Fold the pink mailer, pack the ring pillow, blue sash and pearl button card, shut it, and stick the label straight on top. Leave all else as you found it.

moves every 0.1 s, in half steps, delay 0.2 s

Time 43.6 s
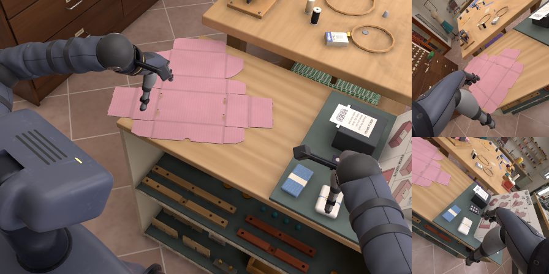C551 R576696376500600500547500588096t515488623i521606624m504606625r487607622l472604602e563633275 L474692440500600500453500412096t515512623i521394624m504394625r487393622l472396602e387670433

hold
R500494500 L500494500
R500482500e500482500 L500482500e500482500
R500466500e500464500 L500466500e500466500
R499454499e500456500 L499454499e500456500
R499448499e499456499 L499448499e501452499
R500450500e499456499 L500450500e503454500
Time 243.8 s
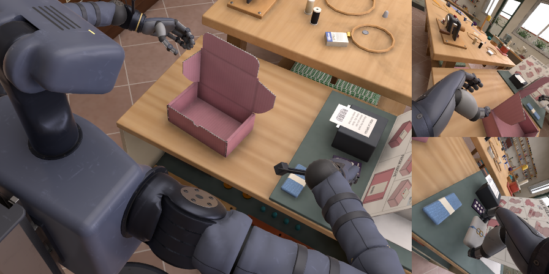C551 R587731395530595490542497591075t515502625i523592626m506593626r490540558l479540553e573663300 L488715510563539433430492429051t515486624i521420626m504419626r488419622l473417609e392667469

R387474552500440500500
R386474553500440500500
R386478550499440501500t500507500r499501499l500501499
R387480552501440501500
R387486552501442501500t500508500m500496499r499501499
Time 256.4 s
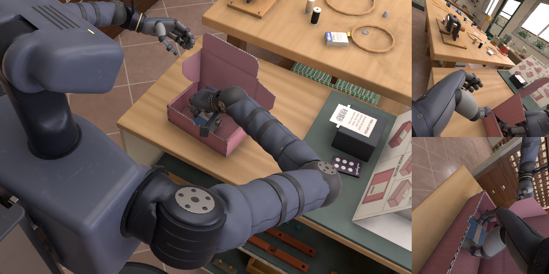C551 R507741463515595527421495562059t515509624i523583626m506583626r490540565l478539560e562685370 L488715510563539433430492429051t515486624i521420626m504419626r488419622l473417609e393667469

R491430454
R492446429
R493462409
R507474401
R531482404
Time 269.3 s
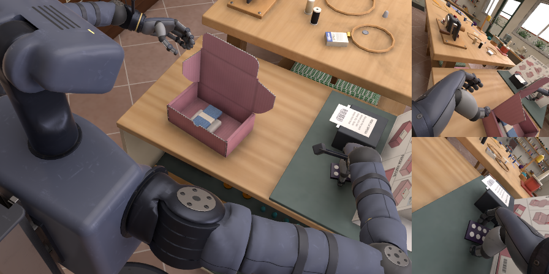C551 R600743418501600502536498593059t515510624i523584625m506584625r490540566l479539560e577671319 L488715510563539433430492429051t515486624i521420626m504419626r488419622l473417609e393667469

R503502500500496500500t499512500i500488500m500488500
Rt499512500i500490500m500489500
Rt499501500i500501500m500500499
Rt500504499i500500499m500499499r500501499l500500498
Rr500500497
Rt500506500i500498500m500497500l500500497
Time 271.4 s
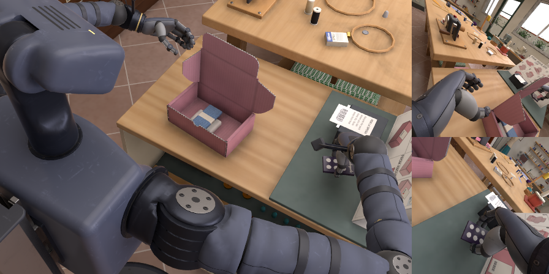C551 R589729416501600502515498599047t516513625i524575625m506576625r490541561l478540555e577665314 L488715510563540433430492429051t515486624i521420626m504419626r488419622l473417609e393667469

R375478514499450501500
R375480503501446501500
R376486492501442501500
R378492495501446499500
R378496509504452496500
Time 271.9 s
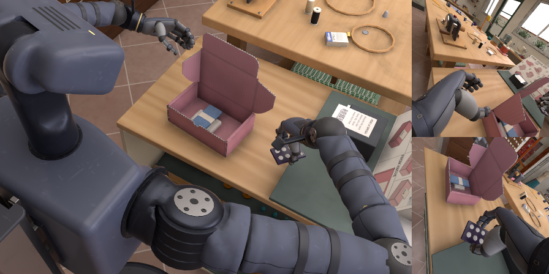C551 R555723420500600502468498595047t516513625i524575625m506576625r490541561l478540555e578666319 L488715510563539433430492429051t515486624i521420626m504419626r488419622l473417609e392667469

R380500526509460492500
R385502543512468489500e493520590
R398504558510476491500
R418504570507480493500
R441506581503486497500
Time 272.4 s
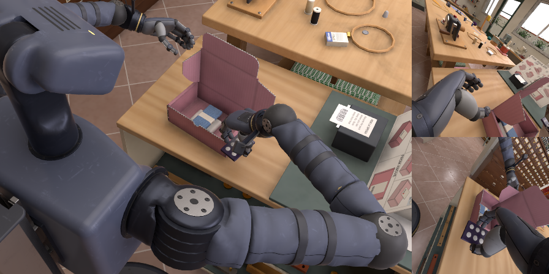C551 R523722425505600508432497573047t516513625i524575625m506576625r490541561l478540555e578671336 L488715510563540433430492429051t515486624i521420626m504419626r488419622l473417609e392667469

R456506589503492500500
R465508592501496501500
R469512588501496501500
R478526571501496499500
R489540550e471514540
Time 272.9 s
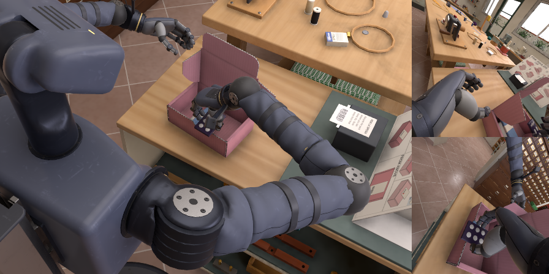C551 R507724448506599512424497564047t516513625i524575625m506576625r490541561l478540555e569676363 L488715510563540433430492429051t515486624i521420626m504419626r488419622l473417609e392667469

R500548530e482516519
R504546516501500501500t499505499i500497500m500497500
R503538506t499504499i500496500m500497500
R501526501i500497500
R501514499t500499500i500502500m500502500r500500501l500499501
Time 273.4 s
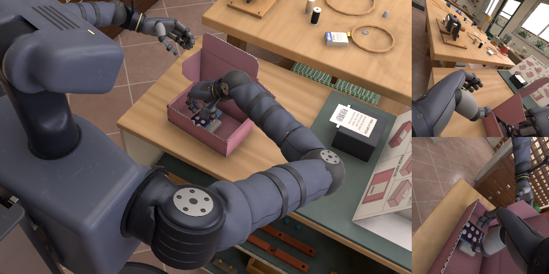C551 R504734460506599512422497563040t516518625i524573625m506573625r490541561l478540555e562680374 L488715510563540433430492429051t515486624i521420626m504419626r488419622l473417609e392667469

Rt500493500i500509500m500509500r500500502l500500502
Rt500489500i500514500m500512500r500500505l500500503
Ri500513500m500510500
Ri500509500r500500502l500500502
Ri500503500r500500501
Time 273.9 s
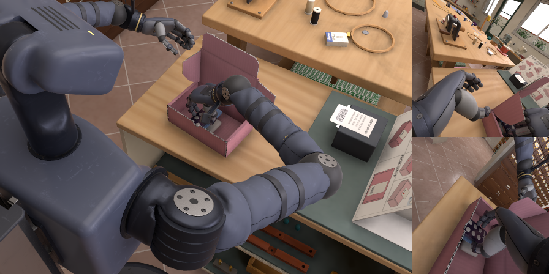C551 R504738460506599513422496563048t515515624i524577625m506579625r490541563l478540557e562682373 L488715510563540433430492429051t515486624i521420626m504419626r488419622l473417609e392667469

Ri500500501
Ri500499500l501499501
Ri500499500
hold
hold
R495462494
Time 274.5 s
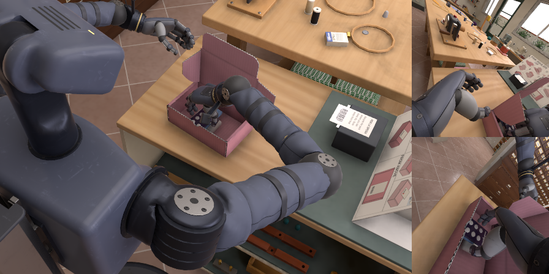C551 R504738460506599513422497563060t515510624i523584625m506584625r490541566l479539560e562682373 L488715510563539433430492429051t515486624i521420626m504419626r488419622l473417609e392667469

R492428485500504500500t500496500i500503500m500504500
R495424474497518503500t500488500i500512500m500512500
R499440463493534507500t500480500i500519500m500520501
R502448458491544508500t500482499i500518499m500518500
R503450456490546509500
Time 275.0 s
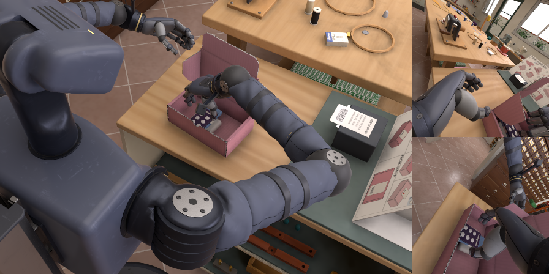C551 R503725456506599511428497570074t515502624i524592626m507591625r490540566l479539560e564677372 L487715510563539433430492429051t515486624i521420626m504419626r488419622l473417609e392667469

R503452456488548508500e516474482
R503456459488546508500
R501472475494528505500
hold
hold
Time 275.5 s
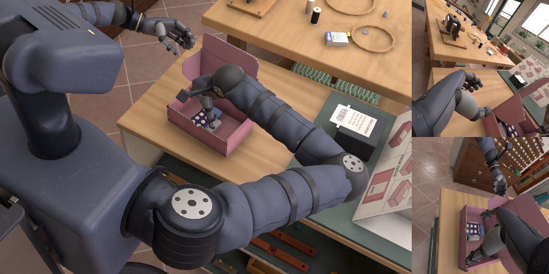C551 R504712445500600501463499593096t515488623i524606624m507606625r490540566l479539560e569672366 L487715510563539433430492429051t515486624i521420626m504419626r488419622l473417609e392667469

hold
hold
Rr500499501
Ri499500500m499500500r500497512l500499504
Ri498500500m498501500r498508537l501500525
Ri498500500r496546554l497523546
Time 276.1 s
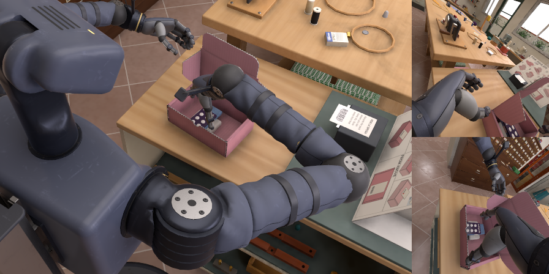C551 R504712444500600500464500593096t515488623i524606624m507606625r490540566l479539560e570671365 L488715510563539433430492429051t515486624i521420626m504419626r488419622l473417609e392667469

Rm498500500r496565542l491557541
Rm499500500r498557518l492560520
Rr501529500l496541498
Rr501511498l501516494
R500492500500504500500t500504501i499496501m500495500r501497499l501490503
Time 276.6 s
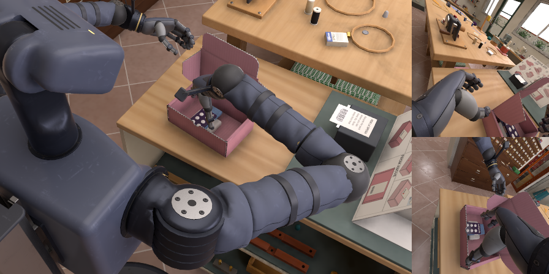C551 R504712444500600500464500593096t515488623i522606624m504606625r486600623l471593608e570671365 L488715510563539433430492429051t515486624i521420626m504419626r488419622l473417609e392667469

R504454504503526500500t500512501i499488501m500488500r500488500
R509412510508548500500t500512501i500487501m500488500l500491503
R512394516510558502500t500513500i500488500m500488500r500488500l500492501
R513398523508558500500t500512500i500489500m500488500r500488500l500489500
R515414540503552500500t500513500i500488500m500488500r500488500l500493500e474444554
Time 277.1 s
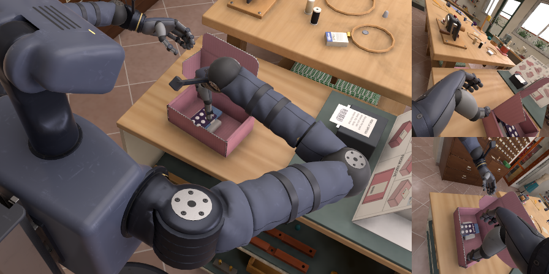C551 R505702446500600503482497598083t515498624i521595626m504596625r487595622l472588609e569668367 L488715510563539433430492429051t515486624i521420626m504419626r488419622l473417609e392667469

R520432560499546501500t500513500i500488500m500488500r500488500l500496500
R523448582493540501500t500506500i500493500r500496500l500502500
R525460596491536502500t500510499i500495499m500497499r500496500l500499500
R528464602491534502500t500501500i500497500m500497500r500497500l500498500
R528468599491532502500t500503500i500497500m500496500r500496500
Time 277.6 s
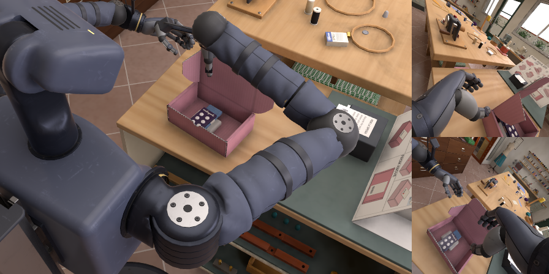C551 R510681459501600504529496596049t515515624i521578625m504579625r487578622l472579609e562655382 L488715510563540433430492429051t515486624i521420626m504419626r488419622l473417609e392667469

R522484575493526501500t501512498i500493499
R513502547496518501500t500502500i500497500r500497500l500497500
R506520522t500505500i500497500m500498500e487500509
R503528506t501514497i500492499m500494499l500498500
R501520499t500502500i500499500m500499500
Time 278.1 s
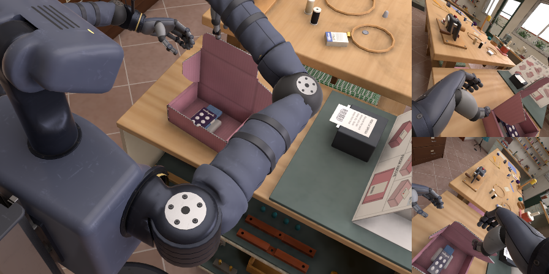C551 R516675481498600496553505585033t516525623i521571625m504575625r487575622l472577609e547649396 L487715510563539433430492429051t515486624i521420626m504419626r488419622l473417609e392667469

Rt499495501i500502501m500500501
Rt499489502i500505501
hold
R501506499
R500530497
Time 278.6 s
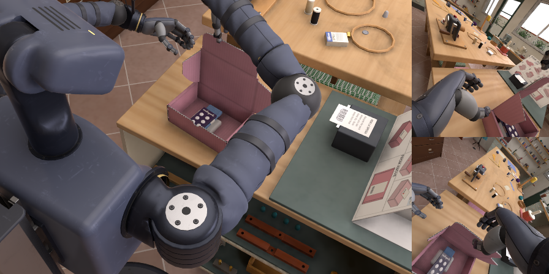C551 R516679481498600497553504585035t515523624i521572625m504573626r487573622l472575609e547650396 L488715510563539433430492429051t515486624i521420626m504419626r488419622l473417609e392667469

R499554499t500503500i500497500m500496499r500496500l500497500
R499558499t501509499i500496499m500497499
R499550499501500499500t500503500i500497500m500497500r500497500
R497544497t501510498i500495499m500497499
R497542497t500498500i500501500m500501500
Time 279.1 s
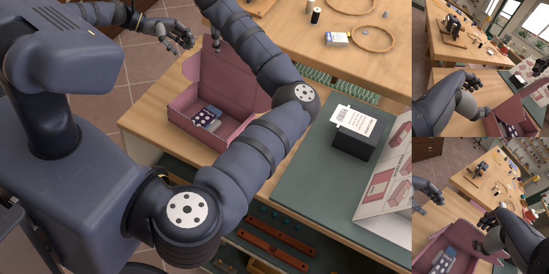C551 R516690481498600497553504585028t515526624i521569625m504570625r487570622l472572609e548657395 L488715510563539433430492429051t515486624i521420626m504419626r488419622l473417609e392667469

R500544497i500501500m500499500
R501540499t499495501m500501501
R500524500
Re501496499
R499500499
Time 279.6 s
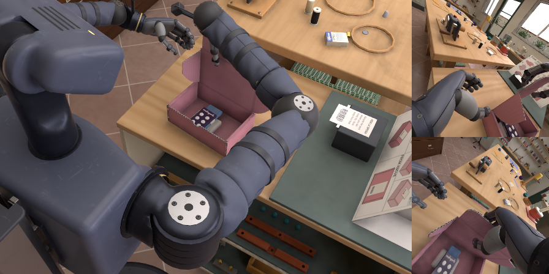C551 R516701481498600497553503585029t515525624i521569625m504569625r487569622l472572609e549662394 L488715510563539433430492429051t515486624i521420626m504419626r488419622l473417609e392667469

Rt500504500i500497500m500495499r500496500l500496500
Rr500495500l500495500
Rt500504500i500497500m500495500r500495500l500495500
Rt500504500i500497500m500496500r500495500l500494500
Ri500497500m500496500r500495500l500494500
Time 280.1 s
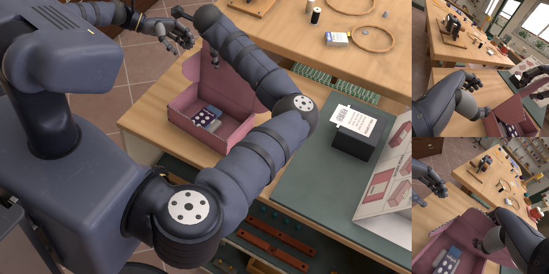C551 R515702481499600497553503585024t515527624i521567625m504566625r487566622l472569609e549662394 L488715510563539433430492429051t515486624i521420626m504419626r488419622l473417609e392667469

Rt500503500i500496500m500495500r500495500l500494500
Rt500503500i500496500m500496500r500495500l501494500
Rt500504500i500496500m500496500r500495500l501494500
Rt500504500i500496500m500495500r500495500l500494500
Rt500504500i500496500m500495500r500494500l500495500
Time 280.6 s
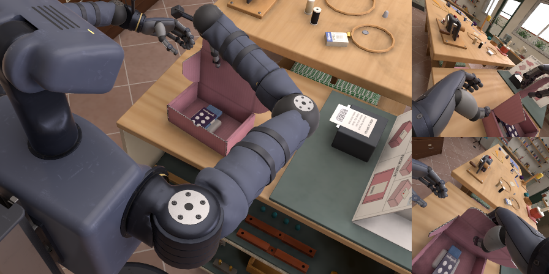C551 R515701481499600497553503585014t515532624i521562625m504560625r487559622l472560609e549661394 L488715510563539433430492429051t515486624i521420626m504419626r488419622l473417609e392667469

Rt500504500i500496500m500495500r500495500
Rt500504500i500496500m500495500
Rt500504500i500496500
Rt499500500i500496500m500499500
Ri500495500
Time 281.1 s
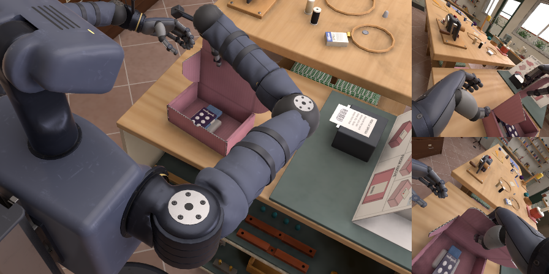C551 R515701481499600497553503585001t515538624i521555625m504553626r487551622l472553609e549661394 L488715510563539433430492429051t515486624i521420626m504419626r488419622l473417609e392667469

Rt501517494i500493497m500495497r500497500l500496500
Rt504533484i499486493m501491495
Rt506543474i498480488m501488493
Rt506541475r502492496
Rt505539476m500487493
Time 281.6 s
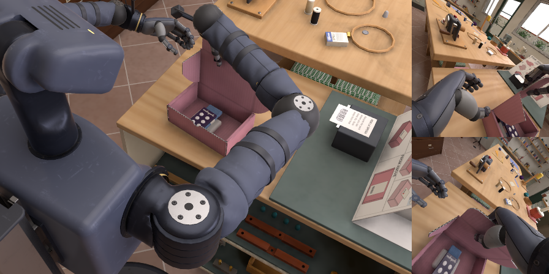C551 R515701481499600497553503585000t516540624i521553625m504552625r487550623l472550610e549661394 L488715510563539433430492429051t515486624i521420626m504419626r488419622l473417609e392667469

Ri498478488
Rr501494497
Rr500496498
L503500494
L514498468503496497500
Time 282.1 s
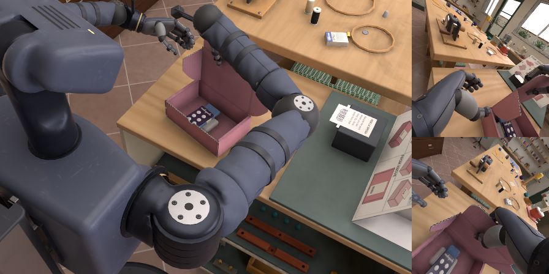C551 R515702481499600497553503585000t518541624i521553625m509551625r488547621l472549609e549662394 L488715510563539433430492429051t515486624i521420626m504419626r488419622l473417609e392667469

L527496440506494497500
L533494429506496497500
L535494435506498497500
L541498447
Rm497487492r501496498 L542500457
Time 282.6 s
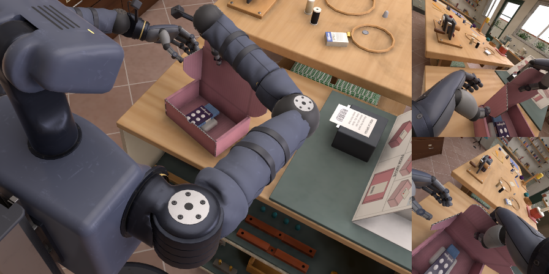C551 R515701481499600497553503585000t517541624i520554625m508551625r487547621l472549609e549662394 L493714498566541437432496427051t515486624i521420626m504419626r488419622l473417609e385665468

L534500469
L526500479t500495500i500504500m500505500r500504500l500505500
Ri499477488m500488494 L522500483i500505500m500506500r500505500
L518500487t500494500i500505500r500505500l500505500
L513500491t501500500i500505500m500506500r500505500l500505500
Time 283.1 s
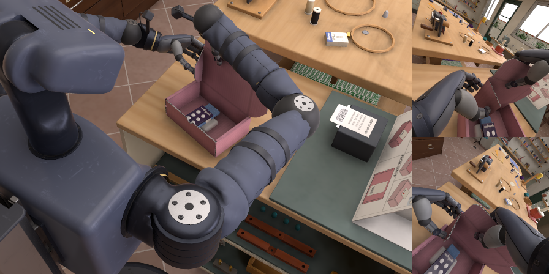C551 R516702481499600497553503585000t517541623i520554625m505551625r487547621l472549609e549662394 L502714489566541437432497427050t515486624i521421626m504420626r488420622l473418609e388666469

Rm503491496 L512500495i500506500m500506500r500505500l500505500
L510500496i500506500m500506500r500505500l500505500
L507500496500498500500i500506500m500506500r500505500l500505500
Rt503538477m502490494 L507500496i500506500m500506500r500505500l500505500
L507500496i500506500m500506500r500505500l500505500
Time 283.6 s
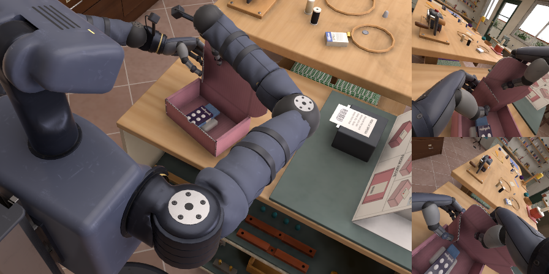C551 R516702481499600497553503585000t517541623i521554625m503550625r487547621l472549609e549662394 L506714487566541437432497427038t515483624i521430626m504430626r488428622l473427609e390666469

L507500496i500506500m500506500r500505500l500505500
L506502497i500506500m500506500r500505500l500505500
L503500500i500506499m500506499r500505500l500505500
Li500506499m500506499r500505500l500505500
L499500501i500506500m500501499r500505500l500505500
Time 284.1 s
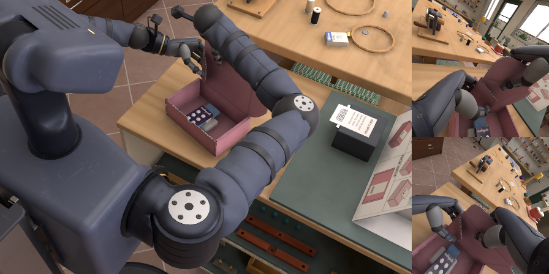C551 R516702481499600497553503585000t517541623i521554625m503550625r487547621l472549609e549662394 L507714486566541437432497426030t515484624i521439626m504439626r488436622l473434609e391666469

L497500503t500488499i499503499m500502499r500508500l500507500
L497500503t502470493i499511495m500506497
L497500503t504457485i499518490m501511495r500506497
Lt504462484i499521489m501510495r501509496
Rt502538477m502489493 Lt503473487i498522489m501512495r501508496l500502500
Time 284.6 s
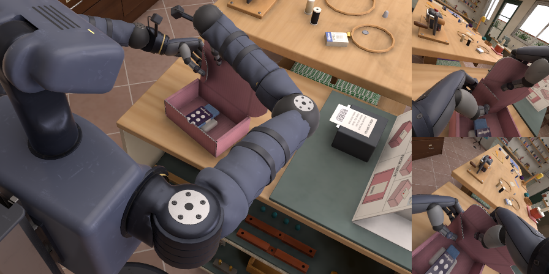C551 R515702481498600497553503585000t517541624i521554625m503550625r487547621l472549609e549662394 L507714487566541437432497426017t515476624i521444625m504443625r488444623l472443609e391666469

Li496523489m500513495r501507497l500505500
Lt503473487i498524489m500514495l500506500
L497500500t503471486i498525488m501514494l500505500
Lt503470486i498525488
hold
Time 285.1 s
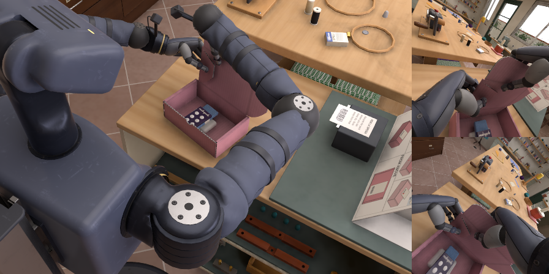C551 R515701481498600497553503585000t517541623i521554625m503550625r487547621l472549609e549662394 L507714487566541437432497426001t516465621i521448624m502449624r488449620l472448609e391666469

R501500499500496500500 L494500497500496500500t503468485i497525487m501513493l501502499
R497500500500490500500 L489500494500490500500
R492498497500484500500t501538477 L485500489500482500500
R490498495500480500500 L482500486500478500500
R490498495500482500500 L482500486500482500500
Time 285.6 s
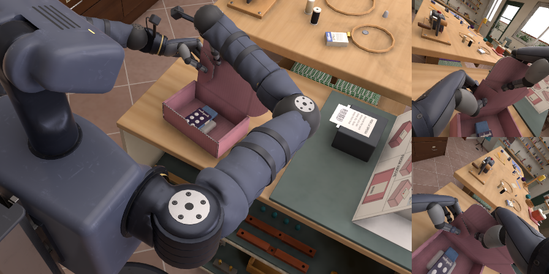C551 R515702481498600497548503588000t516541623i521554625m503550625r487548621l472549609e550662393 L506714487570540441437497423001t517466622i521450625m505450625r488450619l472451609e387667468

R493498498500488500500t500530485i498482491m502491495r501496498 L488500490500488500500
R497500500500494500500t500511496i499494497m501497498r500499499 L493502495499492501500t501468484i497525485m500513491r500502500l501501500
Rt500499500i500501500m500501500r500501500l500501500 L499500499
Rt500498500i499502500m499502500r500502500l500503500
Rt500497500i500503500m499503500r500503500l500504500 Lm502513492r500503499
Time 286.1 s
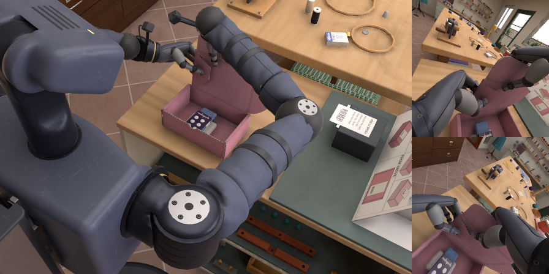C551 R512702480499600497537504593000t516540624i522554625m503551625r487548621l472549609e550662393 L503714485577540450447497415001t517466622i521450625m505450625r488450619l473451609e381668467

Rt499497500i500504500m499504500r500504500l500505500
Rt499488500i500512500m500514500r500516500l500515500
Ri500510500m501513500r500515501l500513500
Rt499492500r501511500l500509500
Rr501506500l500507500
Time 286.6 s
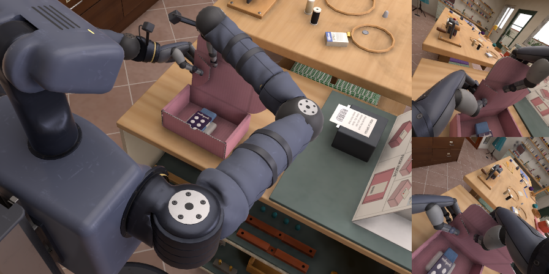C551 R513701480499600497537503593009t516535624i521560625m502557625r487555622l472556609e551662392 L503714485577540450447497415001t516466622i521450625m503451624r488451620l473452609e381668467

Rm501501500
hold
hold
hold
R500494500500502500500t500495500i500505500m500505500r500505500l500505500 Lt501468485m503513491l500501499
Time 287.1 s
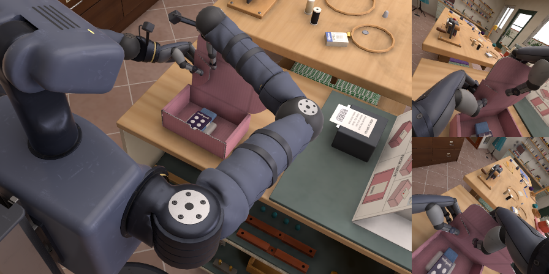C551 R513701480499600497537504593026t515527624i521567625m504567625r488568622l472570610e551662392 L503714485577540450447497415001t516466622i521450625m503451624r488451620l473452609e381668467

R506462500499510501500t500487500i500513500m500513500r500512500l500513500
R513426502496520501500t500481500i500519500m500518500r500514500l500518500
R514408501494524503500m500515500r500514500l500514499
R513410496494522503500r500509500e487444509
R507426480500508500500e504456496
R496448457506488497500l500503499e529478476 L500500500501500501500
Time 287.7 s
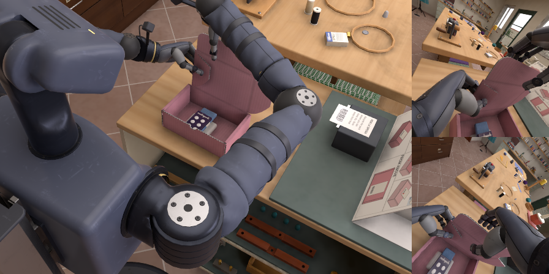C551 R515686480496600494550507586062t515509624i521586625m504585625r488584622l472588610e548652395 L503714485577540450447497415001t516467623i521450625m503451624r488451620l472452609e381668467

R486472426513464496500e559504449
R477496404517446495500e577524424
R473514403516438494500 L500500497500500500500m502514491r500502500
R472530419512436495500
R472556452503436497500
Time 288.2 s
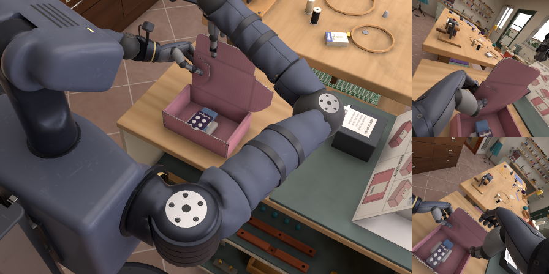C551 R512677466500600502531498595065t515507624i521587625m504587625r488587622l473588610e559652385 L503714485577541450447497415001t516467623i521451625m503451624r488451620l472452608e381668467

R475578479496434498500
R478590493492432500500 L501500501t501468485r501503499l499500500
R477592499493434501500
R477592499494434500500
R479590498496436498500e487538506
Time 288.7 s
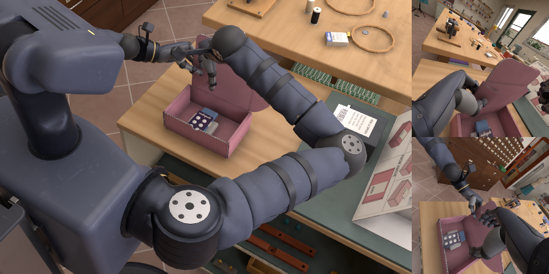C551 R506693454500600505471496595065t515507624i521587625m504587625r488587622l473588610e567664372 L503714485577541450447497415001t516467623i521451625m504451624r488451621l472452608e381668467

R483586505500448497500e484536509 Ll501501500
R488582511504458496500e483536511
R491580514507466496500
R494570517510474496500
R498542510507486499500
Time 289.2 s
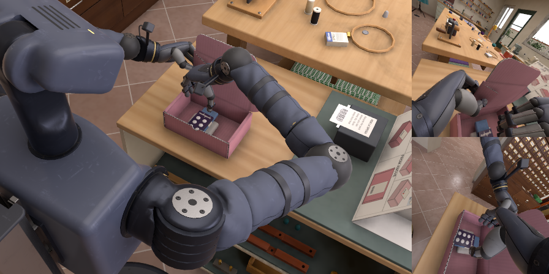C551 R501717455501600502426499568065t515507624i521587625m504587625r488587622l473588610e564675374 L503714485577541450447497415001t516467623i521451625m504451624r488451621l472452609e381668467

R500514503
hold
hold
R507528496500492500500
R513556494500486500500
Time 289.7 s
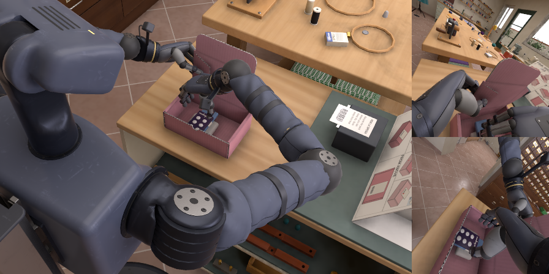C551 R500726457502600507419497558065t515507624i521587625m504587625r488587622l473588610e561681375 L503714485577541450447497415001t515467623i521451625m504451624r488451621l472452609e381668467

R510554493500488500500
R504534496
R501522499
R500518500 Lt500468485m501514490l501501500
hold
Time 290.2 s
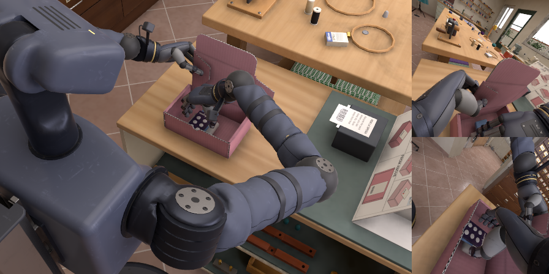C551 R502736456501600507414497551065t515507624i521587625m504587625r488587622l473588610e560686373 L503714485577541450447497415001t516467623i521451625m504451624r488452621l472452609e381668467

R500502500
Rt500506500i500495500m500496500r500496500l500499500
Rt500513500i500487500m500488500r500488500l500491500
Rt500513500i500487500m500488500
Rt500511500i500488500m500488500r500488500
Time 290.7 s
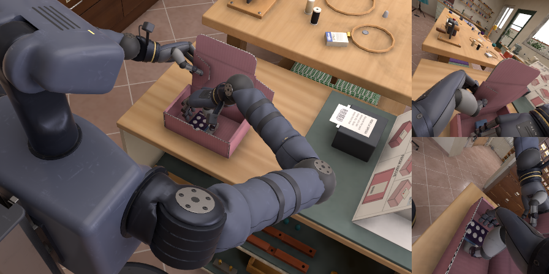C551 R502739456501600507414497552060t515509624i521585625m504585625r488585622l473586610e560687373 L503714485577541450447497415001t515467623i521451625m505451624r488452621l472453609e381668467

Rt500501500i499500500m500502500r500497500l499496499
Rt500503500
hold
Rt500506500i500497500m500498500l500498500
hold
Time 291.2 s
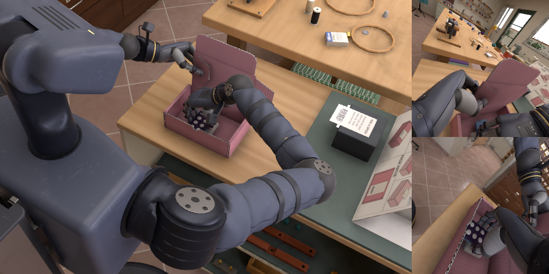C551 R502739456501600507414497552049t515515625i521578625m504579625r488575622l472576609e560687373 L503714485577541450447497415001t515467623i521451625m505451624r488452621l472453609e381668467

R504496507
R508492515t500504499
R511494517r500498499
R511498517m500499499
R506502513
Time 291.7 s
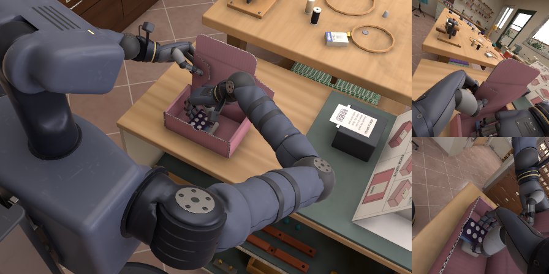C551 R503738458501600507414497552047t515516625i521578626m504578626r488575622l472575609e559686374 L503714485577541450447497415001t515467623i521451625m505451624r488452621l472453609e381668467

R504506507t500503500i500498500
Rt500501500i500499500m500500501r500501500
Rt500499500i500501500m500501501l500501500
Rt500498500i500502500m500502501r500503500l500503500
Rt500497500i500504500m500504500r500504500l500504500
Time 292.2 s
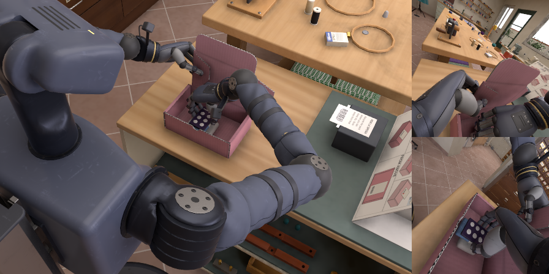C551 R504738461501600507414497552048t515515624i521578626m504578625r488574621l472575609e558687375 L503714485577541450447497415001t515467623i521451625m505451624r488452621l472453609e381668467

Rt500495500i500505500m500505500r500505500l500505500
Rt500495500i500505500m500505500r500509500l501507500
Rt500497500
Rl500505500
Rm500500499l500504500
